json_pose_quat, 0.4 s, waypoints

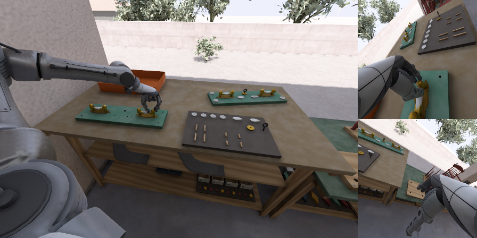R 501 -451 254, 0 0 -100, 100 0 0, 104, tips 9 -10 133, 25 112 135, 7 113 135, -11 113 131. L 581 455 66, -2 1 -100, -84 54 2, 22, tips 15 -31 134, 25 -70 136, 7 -70 135, -11 -44 70. Base. Head 29 39. Camera 128 42 482, 68 38 -63, 49 -87 0
{"right": {"position": [0.501, -0.451, 0.254], "rotation": [0.001, -0.707, -0.707, 0.001], "gripper": 0.104, "thumb": [0.009, -0.010, 0.133], "index": [0.025, 0.112, 0.135], "middle": [0.007, 0.113, 0.135], "ring": [-0.011, 0.113, 0.131]}, "left": {"position": [0.581, 0.455, 0.066], "rotation": [0.005, 0.481, -0.877, -0.008], "gripper": 0.022, "thumb": [0.015, -0.031, 0.134], "index": [0.025, -0.070, 0.136], "middle": [0.007, -0.070, 0.135], "ring": [-0.011, -0.044, 0.070]}, "base": [0.000, 0.000, 0.000], "head": [0.513, 0.674]}

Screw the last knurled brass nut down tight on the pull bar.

{"right": {"position": [0.501, -0.451, 0.255], "rotation": [0.001, -0.707, -0.707, 0.000]}, "left": {"position": [0.580, 0.452, 0.067], "rotation": [0.000, 0.724, -0.690, -0.005], "gripper": 0.023, "thumb": [0.015, -0.032, 0.134], "ring": [-0.011, -0.044, 0.071]}, "head": [0.511, 0.675]}
